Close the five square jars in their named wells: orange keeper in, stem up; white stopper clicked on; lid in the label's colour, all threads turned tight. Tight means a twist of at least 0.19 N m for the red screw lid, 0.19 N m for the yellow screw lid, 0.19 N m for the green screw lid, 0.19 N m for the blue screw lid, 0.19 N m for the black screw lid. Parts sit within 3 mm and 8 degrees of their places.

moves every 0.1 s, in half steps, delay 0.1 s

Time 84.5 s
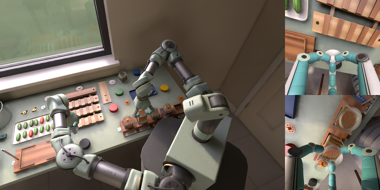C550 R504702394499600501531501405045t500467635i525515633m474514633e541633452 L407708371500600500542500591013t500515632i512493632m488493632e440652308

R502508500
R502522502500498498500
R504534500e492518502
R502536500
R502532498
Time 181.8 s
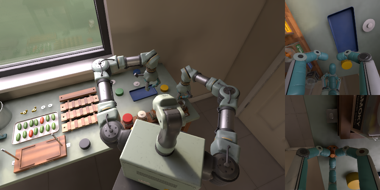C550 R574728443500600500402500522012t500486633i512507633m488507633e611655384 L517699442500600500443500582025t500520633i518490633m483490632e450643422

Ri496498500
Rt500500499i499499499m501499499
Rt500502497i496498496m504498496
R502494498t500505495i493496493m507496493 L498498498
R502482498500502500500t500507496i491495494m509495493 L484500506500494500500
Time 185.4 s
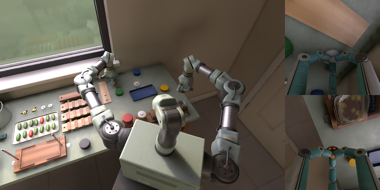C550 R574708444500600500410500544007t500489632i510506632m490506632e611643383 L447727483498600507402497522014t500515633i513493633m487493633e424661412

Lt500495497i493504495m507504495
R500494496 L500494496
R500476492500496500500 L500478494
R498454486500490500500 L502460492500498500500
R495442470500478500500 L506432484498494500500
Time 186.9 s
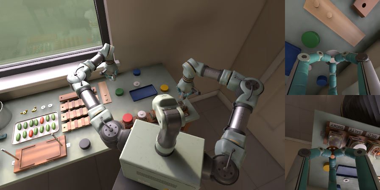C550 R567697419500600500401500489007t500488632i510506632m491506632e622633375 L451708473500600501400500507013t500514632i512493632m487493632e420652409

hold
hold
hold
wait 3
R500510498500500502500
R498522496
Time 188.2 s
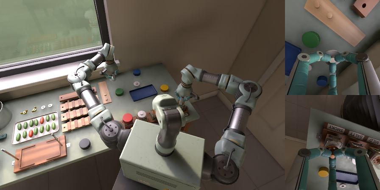C550 R566706418500600500401500486007t500488632i510506632m491506632e623638376 L451708473500600500400500507013t500514632i512493632m487493632e420652409

hold
hold
hold
Rt500503498i496498497m504498497 L514494484502506500500
R502496498t500499500i499500500m501500500 L531492469502514500500
Rt500498500i501501500m499501500 L553486445500526500500
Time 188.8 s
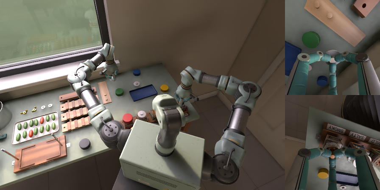C550 R566707418500600500401500486007t500488632i511506632m490506632e623639376 L452708472500600500400500509013t500514632i512493632m487493632e419652409

R502494498t500497500i502501500m498501500 L570484430500536500500
R500494498t500497500i503502500m497502500 L582482418500542500500
R500490498500498500500t500497500i503502500m497502500 L586480414500544500500
R500476496500490500500m496502500 L588480414500544500500
R500460496500480500500t500498500i502501500 L588480414498544498500
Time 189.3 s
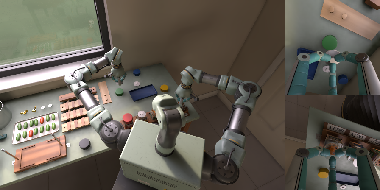C550 R566706418500600500401500485016t500483632i514508632m486508632e623638376 L470705455500600501408499539013t500514632i512493632m487493632e418650407

R500450498500470500500 L588482412498544498500i493504495m506503497e522488515
R502450498500464500500t500496500i503502500m497502500 L586482412498544500500e530482519
R502458498500462500500t500488500i510506500m490506500 L586482412500546500500
R502470496500460500500t500484504i517510507m483510507 L588482412500546500500
R500480496500460500500t500483509i518511511m482510511 L588480412498546500500
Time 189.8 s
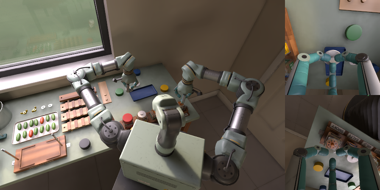C550 R567697418500600500407500463031t500476633i520511632m480512632e622631374 L487702438500600501424499565013t500514632i512493632m487493632e423647411

R500486498500460500500t500487510 L588480414498544500500
R500490498500466500500 L588480414500544500500
R502492498500472500500 L586482412500544500500
L586482412500544498500
R502498496500492500500 L586482412498544498500
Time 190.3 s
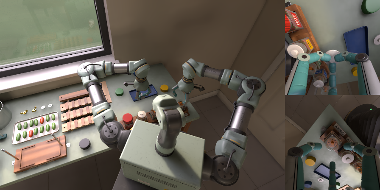C550 R567695418500600500421500439065t500460644i535521643m464520643e621629374 L508698418500600501454499589013t500514632i512493632m487493632e438644418

R500498496t500499500 L586482414498544500500
Rt500499500 L582486418498542500500
R500498498 L564500436500534500500
L543516457500524498500
L521518479
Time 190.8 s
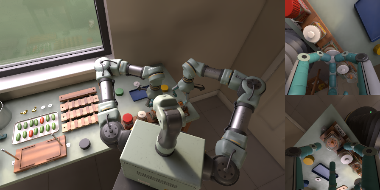C550 R567695418500600500421500438066t500459643i535521643m464520643e621629374 L524697403500600500480500598013t500514632i512493632m487493632e457642424

L506510490500506500500
L500502498500502500500
L500498498
hold
hold
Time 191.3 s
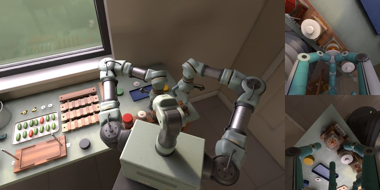C550 R567695418500600499421500438066t500459643i535521643m464520643e621629374 L525699402500600500483500599013t500514632i512493632m487493632e459643424

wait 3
L498498500
hold
hold
L500498498
hold
hold
L500510498
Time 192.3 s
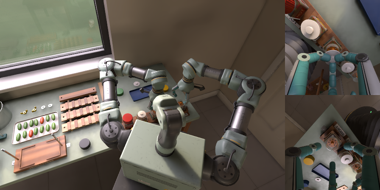C550 R567695418500600499421500438066t500459643i535521643m464520643e621629374 L524699402500600500483500599013t500514632i512493632m487493632e458643424

L502520496500500498500
L502528496
L500530496
L500526498
L500520498
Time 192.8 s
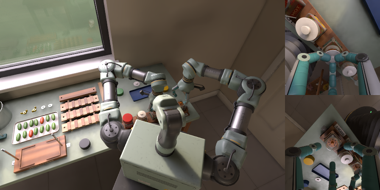C550 R567695418500600499421500438066t500459643i535521643m464520643e621629374 L525704402501600500483500599013t500514632i512493632m487493632e458647425

L500510498
L500504498
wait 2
L500502498
L500508498
L500514498
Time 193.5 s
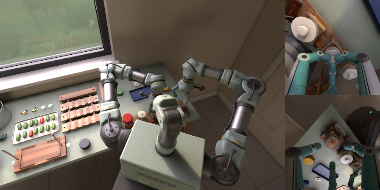C550 R567695418500600500421500438066t500459643i535521643m464520643e621629374 L525706402501600500483500599013t500514632i512493632m487493632e458649425

L500518498
L500520498
L500522498500500500500m507504496
L500522498
L500522498
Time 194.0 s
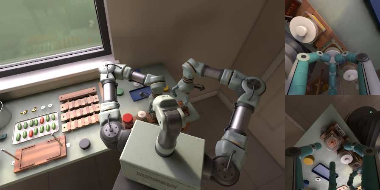C550 R566695418500600500421500438066t500459643i535521643m464520643e621629374 L525707402502600501483500599013t500514631i513493630m487493631e458649425

L500524498
hold
L500524498
hold
L500526498
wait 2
L500514498t500498500i496502499m504502499
L500504498t500500501i499500500m501500500
L500496498t500502500i501499500m499499500
L500486498t500503500i503499500m497499500
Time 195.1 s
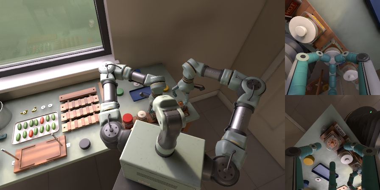C550 R567695418500600499421499438066t500459643i535521643m464520643e621629374 L525707402502600500483500599015t500515630i514492630m487492630e458649425

L500470496t500504500i503499500m497499500
L498452500500498500500i502499500
L487448524500494500500t500503501i502498501m498498501
L477456553500488502500t500503502i502498502m497498502
L464480589500482502500i502498502
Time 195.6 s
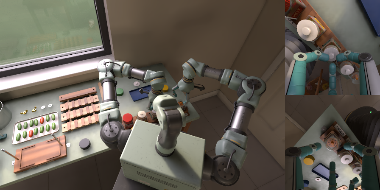C550 R567695418500600500421500438066t500459643i535521643m464520643e621629374 L523699406502600500480500598023t500520631i517491631m483490631e455644424

L453504611500480502500i502498502
L449520627500478500500t500501501
L447524631500478500500t500499500i500500501
L447526631500476500500t500499500
L447526629500476502500t500499500
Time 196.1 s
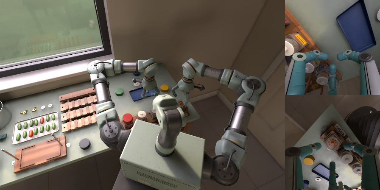C550 R566695418500600499421500438066t500459643i535521643m464520643e621629374 L512702433501600499464501593026t500521632i518489633m482489632e443646421

L447526629502476502500m500500501
L449524629502478502500
L449524631502478502500
L449526629502478502500
L451524621502478502500
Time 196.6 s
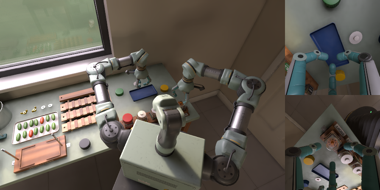C550 R566695418500600500421500438066t500459643i535521643m464520643e621629374 L500709462500600499448501586026t500520632i518490633m482489633e443648421

L457524609502480502500
L470528577502484500500
L483532546502490500500
L496524518
hold
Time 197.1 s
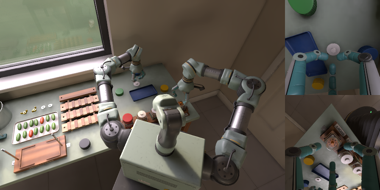C550 R566695418500600499421500438066t500459643i535521643m464520643e621629374 L494715479500600499439501580026t500520632i518490633m482489633e450652423

L502500498
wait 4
L502496496
hold
hold
L504514494
L504530494502500500500m501501499
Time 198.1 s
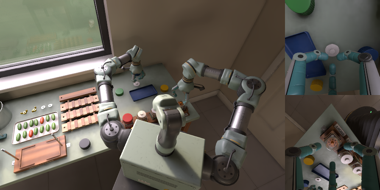C550 R566695418500600499421500438066t500459643i535521643m464520643e621629374 L494716479500600499439500580026t500520632i518490633m482489633e450653423

L502546494t500498499i496502498m504502498
L502548496t500501500i499500500m501500500
L500540496t500498499i497502498m503502498
L500530496t500498501i498501501m502501501
L500516496t500496501i497502501m503502501
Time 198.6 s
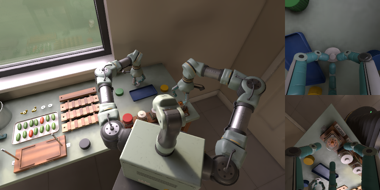C550 R566695418500600499421500438066t500459643i535521643m464520643e621629374 L494726478500600500439500580020t500519632i515491632m485491631e450659424

Lt500496501i497502501m503502501
Lt500496500i496503500m504502500
Lt500495500i495503500m505503500
Lt500499499i498501499m502501499
Lt500498497i496502496m504503496
Lt500496496i493504494m507504494
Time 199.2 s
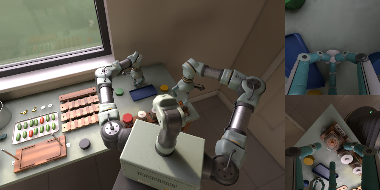C550 R566695418500600499421500438066t500459643i535521643m464520643e621629374 L494727478500600500439500580014t500515633i512493634m487493634e450659424

L502498498i493504494
Li494504496
R512496494500502500500 L502486496
R530494491500506500500 L500466496
R558492484500512500500 L512446488500506500500
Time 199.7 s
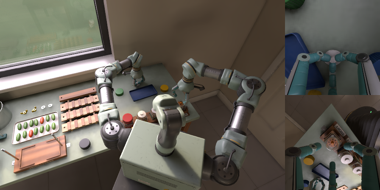C550 R567695418500600499421500439066t500459643i535521643m464520643e622629373 L494727478500600500439500580013t500515632i512493632m488493632e450658424

R591490476502518500500 L533432471500512500500
R617488471502524500500 L559432448500520500500
R635486470500528502500 L584442426500526500500
R639484468500530500500 L600454413500530500500
R635486470500528500500 L608462409500532500500
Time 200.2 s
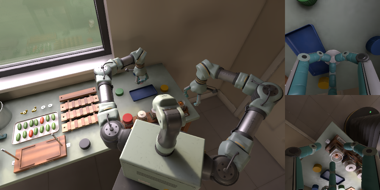C550 R589693413499600500412499452066t500459643i535521643m464520643e639629359 L505714469500600500450500587013t500515632i512493632m488493632e451651424

R611496473500524500500 L608464407500534500500
R577512480500518500500 L608464407500534500500
R540520489 L609464405500534500500
R516516494 L608464407498534500500
R504506498500502498500 L606464407498534500500
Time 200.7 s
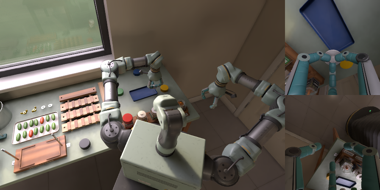C550 R609694409499600500406499465066t500459643i535521643m464520643e648631349 L529707449500600501473499596013t500515632i512493632m488493632e464646425

L606464407498534500500
L607464405500532500500
L606464407500532498500
L602466411500532498500
L596468414500530500500
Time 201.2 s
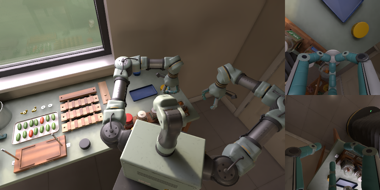C550 R609695409500600500406500466066t500459643i535521643m464520643e648631350 L553699429500600501498499600013t500515632i512493632m488493632e485640424

L580480430500526500500
L555500451500520500500
L529514473
L510514488
hold
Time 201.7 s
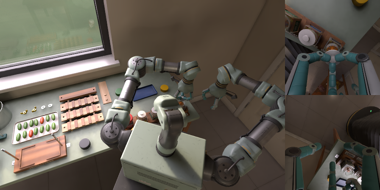C550 R609695409500600500406500466066t500459643i535521643m464520643e647631350 L567698417499600500514500599013t500515632i512493632m488493632e497639421

L496500498500500498500
hold
hold
hold
hold
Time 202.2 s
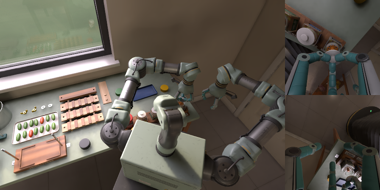C550 R609695409500600500406500466066t500459643i535521643m464520643e648631350 L567699417500600500514500599013t500515632i512493632m488493632e497640422

hold
hold
R496496500 L494498500m505504496
R494496500
hold
L496498500
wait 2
L496508498
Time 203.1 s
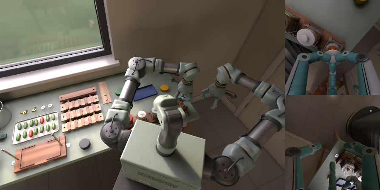C550 R609695409500600500406500466066t500459643i535521643m464520643e647631350 L567699418500600500514500599013t500515632i512493632m488493632e496640422

L496520500
L496528500
L496528500
L498524498
L498520498
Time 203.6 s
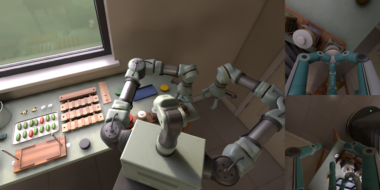C550 R609695409500600500406500466066t500459643i535521643m464520643e647631350 L566704418500600500514500599013t500515632i512493632m488493632e496644422

hold
hold
hold
hold
L498500498
L498506498
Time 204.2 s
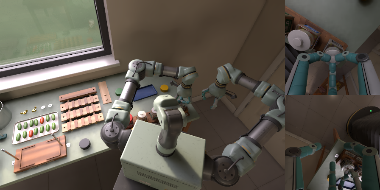C550 R609695409500600500406500466066t500459643i535521643m464520643e647631350 L567706418500600500514500599013t500515632i512493632m488493632e496645423

L496512498
L496516500
L496520500
L496524500
L496528500
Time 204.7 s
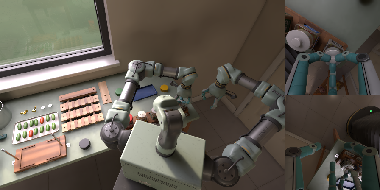C550 R608695409500600500406500466066t500459643i535521643m464520643e647631350 L567707418501600501514499599013t500515631i512493631m488493631e496646423

L498528500
L498528500
L498530500
hold
L496532500
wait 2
R516496488500504500500 L496518498i494504498m506503498
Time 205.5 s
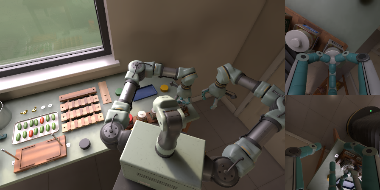C550 R608695409500600500406500466066t500459643i535521643m464520643e647631350 L567707418501600501514499599013t500515630i512493630m487493630e496646423

R535494473500508500500 L496508498t500498500i497502500m503502500
R565488452500514500500 L498498498t500501500i500500501m500500501
R584484434500518500500 L498488498t500502500i501499500m499499500
R598480421500522500500 L496472498500496500500t500504500i503499500m497499500
R596484418500522500500 L496454498500488500500i503499500m497499500
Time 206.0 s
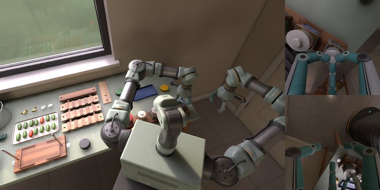C550 R623693399499600500403499476066t500459643i535521643m464520643e655632336 L567706418500600500514500599017t500517630i513492631m486492630e496645423

R574500436500518500500 L496440496498480500500i503499500m497499500
R547516459498512500500 L496440496498472500500t500504501i504497501m496497501
R521518481 L496448500498464500500t500513503i511493502m489493502
L496460502500460500500t500515507i518489511m482489511
L498468500500460500500t500519513i518490514m482490514
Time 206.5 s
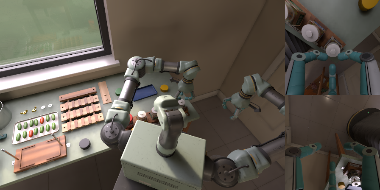C550 R634695390499600500401499485066t500459643i535521643m464520643e661635325 L566695418500600499492501600041t500529634i524486634m476486634e496638422

L498474498500460500500
L498476496498460502500i506497505
L498478498498460500500m498499502
L498480498498466500500t500500501
L498486500500476500500
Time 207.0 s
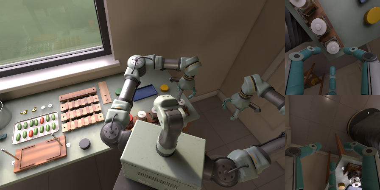C550 R634695390499600500401499485066t500459643i535521643m464520643e661635325 L567690417500600498463501593068t500541645i537479645m463479646e496636421

L496490500500486500500t500502501
hold
hold
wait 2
B500500503
B500499510
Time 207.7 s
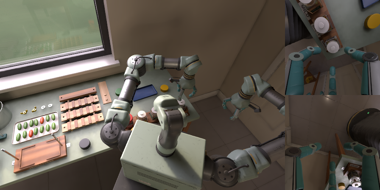C550 R633695390499600500401499485066t500459643i535521643m464520643e660635325 L566689418500600498457501591070t500543646i537479645m463479646e496636421

B500497517
B499496524
B499496530
B499495536
B500494542
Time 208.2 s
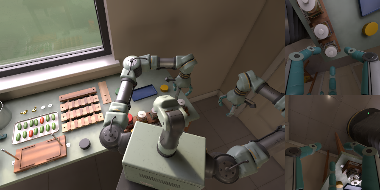C550 R627695399499600500403499475066t500459643i535521643m464520643e660635337 L557689421500600498449501586070t500543646i537479645m463479646e487636417

B500493549
B499492555
B499491560
B499491564
R498496498 B499491568
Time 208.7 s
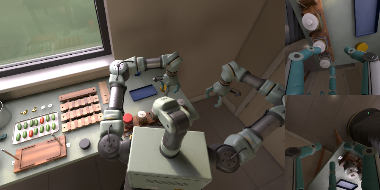C550 R612695416499600499410499457066t500459643i535521643m464520643e655635364 L539689424500600498434501575070t500543646i537479645m463479646e469636406

B499490572
B499489576
B499488579
L500498498 B499488581
B499488583
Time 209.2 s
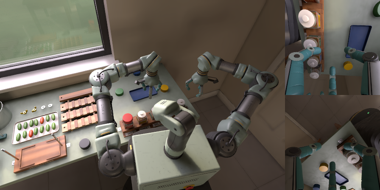C550 R583695435500600499425499434066t500459643i535521643m464520643e639635398 L512689423501600498416501554070t500543646i537479645m463479646e449636385

B499488585
B499488585
B499488585
B499488585
B499488584
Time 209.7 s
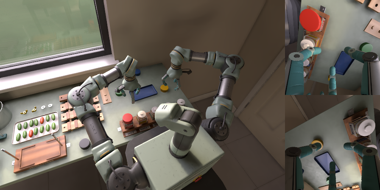C550 R546695446500600499450499414066t500459643i535521643m464520643e610635428 L482689412501600499403501524070t500543646i537479645m463479646e435636356

B499488582
B500488580
B500489577
B499490574
B499490570
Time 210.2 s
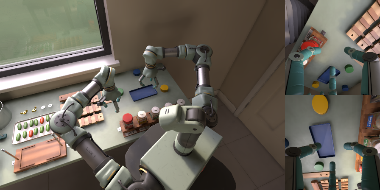C550 R510695446500600499478499403066t500459643i535521643m464520643e577635447 L459689394501600499400501494070t500543646i537479645m463479646e430636327

B499490566
B499491562
B499492557
B499493551
B499494545
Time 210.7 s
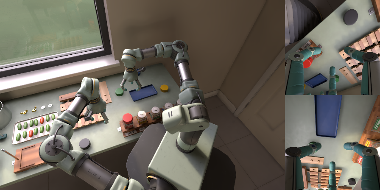C550 R483695437500600499501499400066t500459643i535521643m464520643e549635455 L445689375502600500404501471070t500543646i537479645m463479646e433636304

B500495539
B500495533
B499496526
B499497519
B500498512
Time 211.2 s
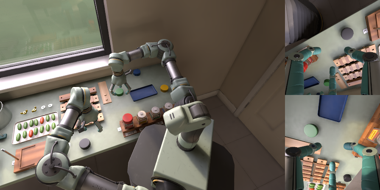C550 R469695430501600499514499401066t500459643i535521643m464520643e534635456 L440689363502600500409501459070t500543646i537479645m463479646e436636293

B500499506
hold
hold
hold
L488512494500492500500
L472530487500482500500
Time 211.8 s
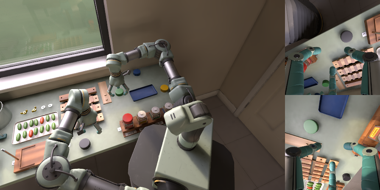C550 R467695429500600499515499401066t500459643i535521643m464520643e532635456 L439689362502600500409501458070t500543646i537479645m463479646e436636292

L450554481500470502500
L439570476500462502500
L431580474500458502500
L431582474500458502500
L448574481500466502500
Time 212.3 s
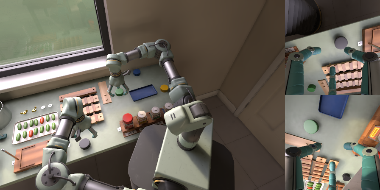C550 R467695429500600499515499401066t500459643i535521643m464520643e532635456 L427703358501600500423501437070t500543646i537479645m463479646e433647288

L468560487502476502500
L486538492
hold
hold
hold
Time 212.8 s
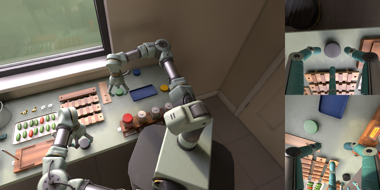C550 R467695429500600499515499401066t500459643i535521643m464520643e532635456 L421713356500600500432500427070t500543646i537479645m463479646e432653286

hold
L502516498
L502534498498500500500
L502550498
L502552498t500496496i497502495m504502495
